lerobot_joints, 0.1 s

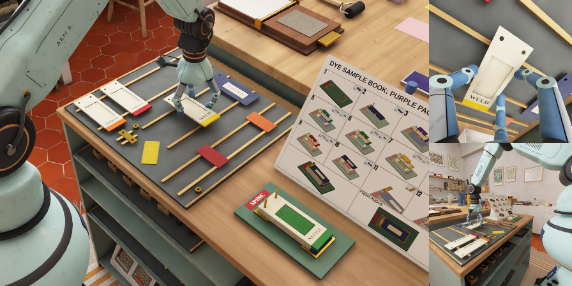R joints -9 46 92 -2 36 10, 532 87 45, 1 0 -100, 100 1 1, 64, tips 0 -51 147, 29 18 148, -30 18 146. Torso joints 303. Base. Camera -174 -639 880, 53 48 -70, 70 -72 3
{"j1.pos": -9.0, "j2.pos": 45.9, "j3.pos": 92.1, "j4.pos": -1.8, "j5.pos": 35.6, "j6.pos": 10.1, "grip.pos": 45, "thumb_x.pos": 0.0, "thumb_y.pos": -51.2, "thumb_z.pos": 146.6, "index_x.pos": 29.3, "index_y.pos": 18.1, "index_z.pos": 147.7, "middle_x.pos": -29.8, "middle_y.pos": 17.9, "middle_z.pos": 145.8, "t1.pos": 302.9, "forward.pos": 0.0, "left.pos": 0.0, "turn_left.pos": 0.0}

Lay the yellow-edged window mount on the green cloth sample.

{"j1.pos": -9.1, "j2.pos": 44.3, "j3.pos": 92.2, "j4.pos": -1.7, "j5.pos": 37.2, "j6.pos": 10.0, "grip.pos": 35, "thumb_x.pos": 0.0, "thumb_y.pos": -39.9, "thumb_z.pos": 145.6, "index_x.pos": 27.9, "index_y.pos": 9.8, "index_z.pos": 146.6, "middle_x.pos": -29.5, "middle_y.pos": 10.9, "middle_z.pos": 144.7, "t1.pos": 302.9, "forward.pos": 0.0, "left.pos": 0.1, "turn_left.pos": 0.0}
